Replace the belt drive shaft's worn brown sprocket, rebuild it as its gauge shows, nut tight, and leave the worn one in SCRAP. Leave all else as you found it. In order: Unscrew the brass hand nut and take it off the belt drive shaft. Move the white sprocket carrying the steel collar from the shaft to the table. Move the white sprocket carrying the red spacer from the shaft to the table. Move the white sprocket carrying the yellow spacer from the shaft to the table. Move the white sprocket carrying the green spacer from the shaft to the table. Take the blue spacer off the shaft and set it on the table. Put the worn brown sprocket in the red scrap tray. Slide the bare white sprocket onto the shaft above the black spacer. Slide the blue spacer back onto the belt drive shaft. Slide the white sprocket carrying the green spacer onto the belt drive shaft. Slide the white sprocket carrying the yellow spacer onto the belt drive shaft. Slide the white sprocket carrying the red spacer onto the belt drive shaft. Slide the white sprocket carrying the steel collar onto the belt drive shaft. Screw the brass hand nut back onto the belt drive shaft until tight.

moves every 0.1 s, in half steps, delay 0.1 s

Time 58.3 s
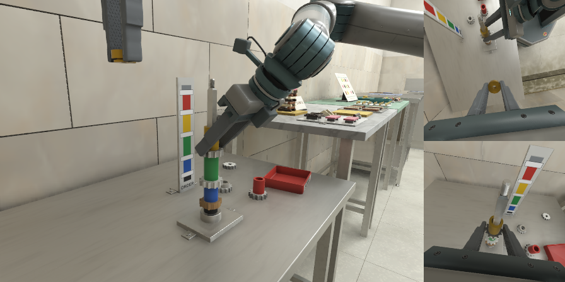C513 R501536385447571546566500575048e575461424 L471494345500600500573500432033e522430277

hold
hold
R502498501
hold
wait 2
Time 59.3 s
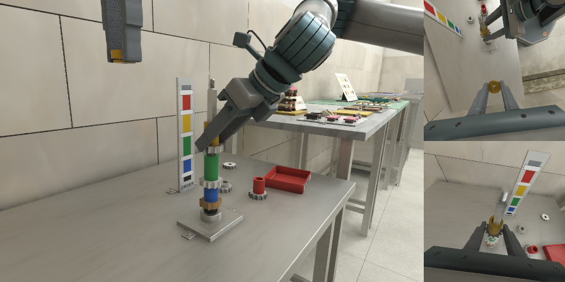C513 R500532385447571546566500576048e576458424 L471494345500600500573500432033e522430277

R503356502
R504348501
R504344501e532418495
R504348501e534420492
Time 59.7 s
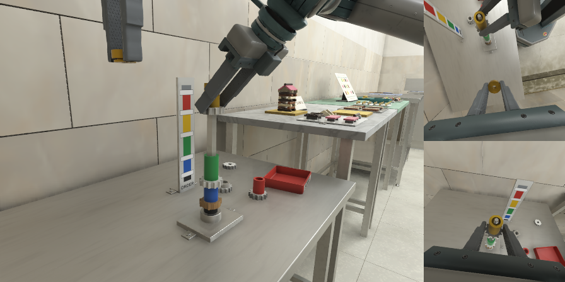C513 R501511385447571546566500575048e579447425 L471494345500600500573500432033e522430277

R518364505
R538388511
R573428520
R603466530
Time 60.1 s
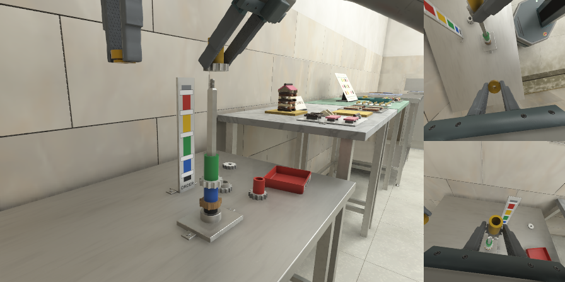C513 R505489386447571546565500576048e587433426 L471494345500600500573500432033e522430277

R621510535
R624546534
R610584530
R590614524
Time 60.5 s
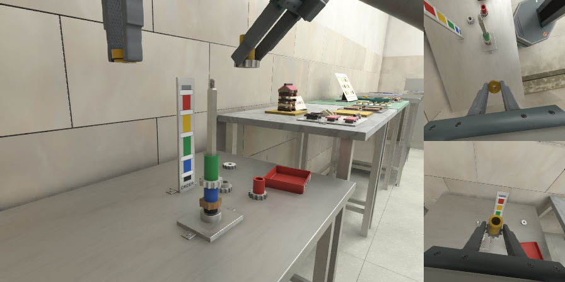C513 R521492390446570546565501576048e592431434 L471494346500600500573500432033e522430277

R570632521e480560530
R557642516e472568520
R550646514
R547648512
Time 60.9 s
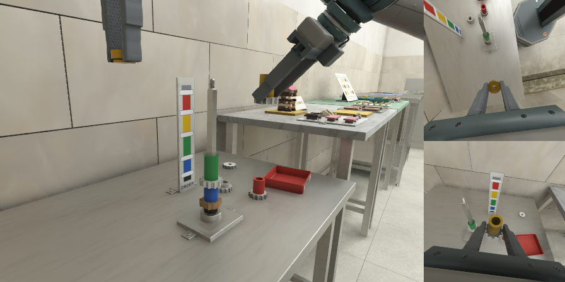C513 R531512393446570546566500575048e591438439 L471494345500600500573500432033e522430277

R545648511
R545646511e463598504
R544646510e466600501
R542646509e468604498
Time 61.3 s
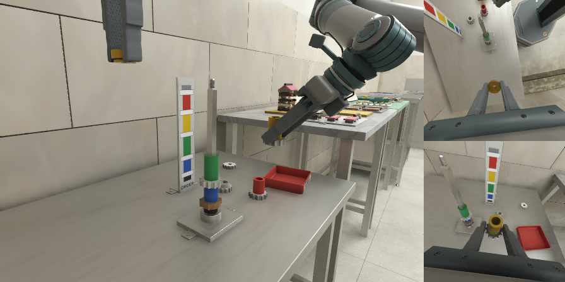C513 R537535395447571547566500575048e585452441 L471494345500600500573500432033e522430277

R538648508e471612497
R533648508e474616495
R526642505e478612490
R518632502e483608489
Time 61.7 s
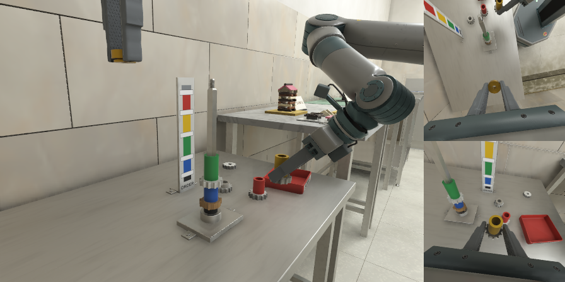C513 R543558397447571547566500575048e580468440 L471494345500600500573500432033e522430277

R511606502e489586491
R506580502e494566494
R504546501e497538498
Re498518499
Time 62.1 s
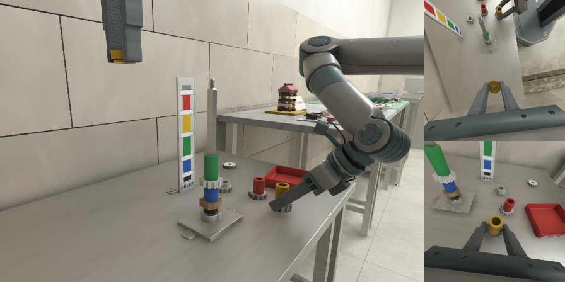C513 R544574397447571547566500575048e578483438 L471494345500600500573500432033e522430277

R503506499
hold
hold
hold
R502498501500500500519
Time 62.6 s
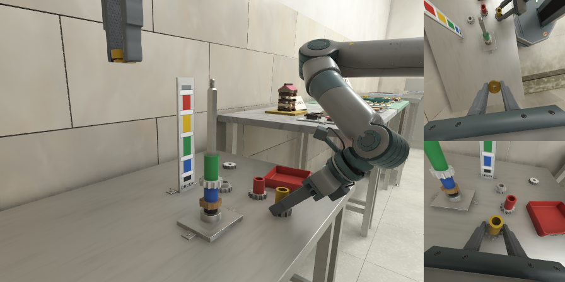C513 R544576397447571546566500575048e577485438 L471494345500600500573500432033e522430277

hold
hold
hold
R509490494
R520474484
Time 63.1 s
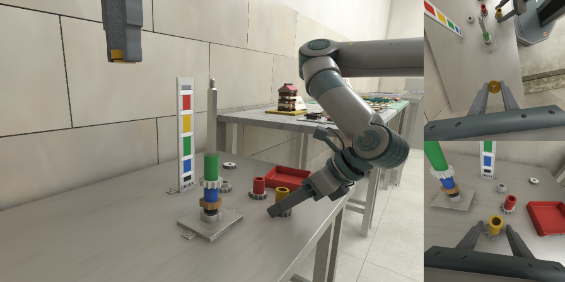C513 R544576397447571546566500575067e577485438 L471494345500600500573500432033e522430277

R530450469
R536428457
R519418446e485456461
R487420441e484448456
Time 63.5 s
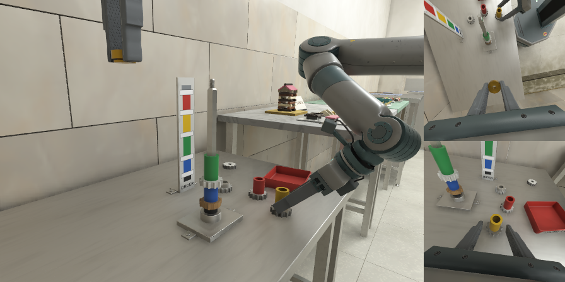C513 R547571393447571546566500576067e577483436 L471494345500600500573500432033e522430277

R447428438e484450448
R412440441e486454452
R391448444
R381452445
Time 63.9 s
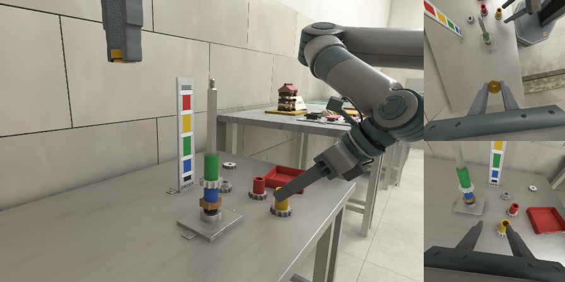C513 R542559384447571547566500575067e574475428 L471494345500600500573500432033e522430277

R374458454
R369464470
R370476497
R375488529e500500500
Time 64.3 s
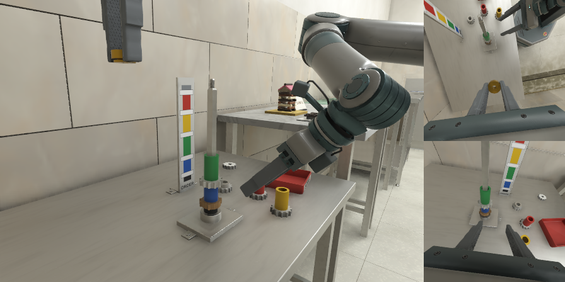C513 R523553376448571547566499575067e572471421 L471494345500600500573500432033e522430277

R393500549
R415506556
R443506546
hold
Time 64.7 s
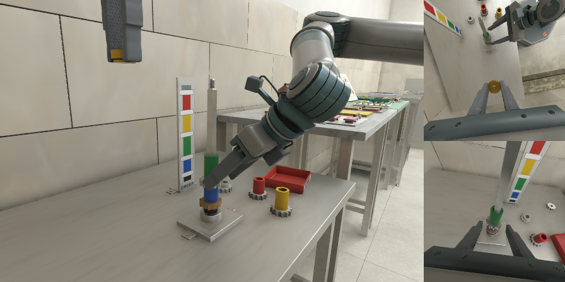C513 R504552382448571547566499575067e572472422 L471494346500600500573500432033e522430277

hold
hold
R501498503499500502460
R502498501500500500460
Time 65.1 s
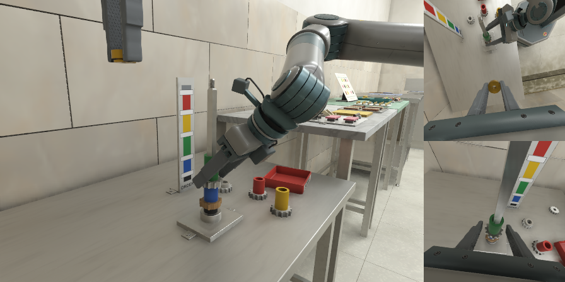C513 R501553385447571546566500575067e572472423 L471494345500600500573500432033e522430277

R502498501500500500460
R502498501500500500490
R503498502500500500490
R503498502500500500490
hold
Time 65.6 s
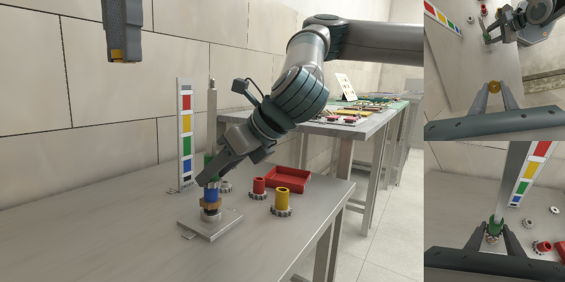C513 R501553385447571546566500575048e572472423 L471494345500600500573500432033e522430277

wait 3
R503474499
R503446499
R502406501
R503378499
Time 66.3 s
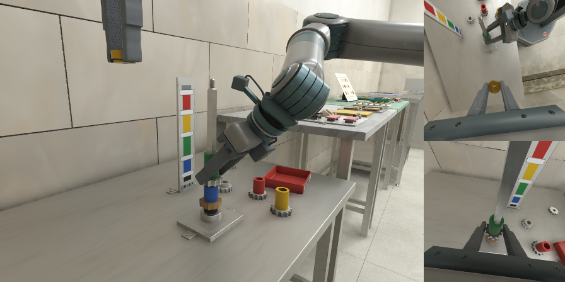C513 R501550385447571546566500575048e573471424 L471494345500600500573500432033e522430277

R503358499e522414507
R503350499e526408505
R503346499
R503344502
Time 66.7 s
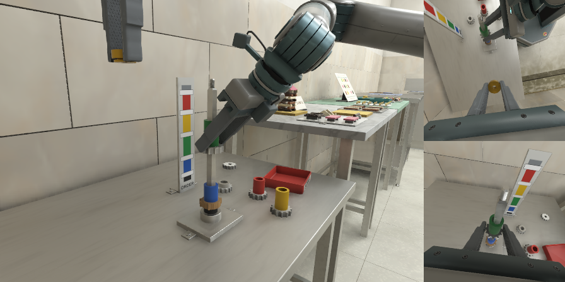C513 R501531385447571546566500575048e576458425 L471494345500600500573500432033e522430277

R504344501
R503344502
R507350504
R513362509
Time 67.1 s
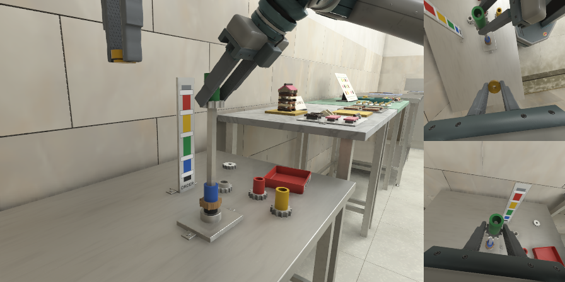C513 R501507385447571546566500575048e580445425 L471494345500600500573500432033e522430277

R534392525
R557428545e546454550
R578470571
R588502592
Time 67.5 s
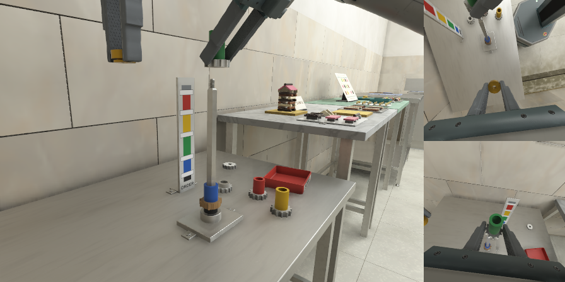C513 R504489387447571546565500576048e586435428 L471494345500600500573500432033e522430277

R579538605500500500500
R558566611
R530590607
R507604601e521566581
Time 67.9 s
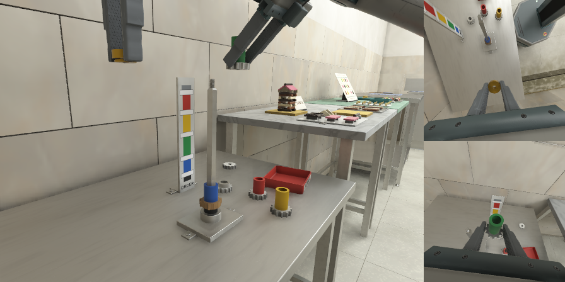C513 R516492402446571546565500576048e595435444 L471494346500600500573500432033e522430277

R492612595e514574569
R484616595e513578564
R483616594e514582562
R482616596e514584558
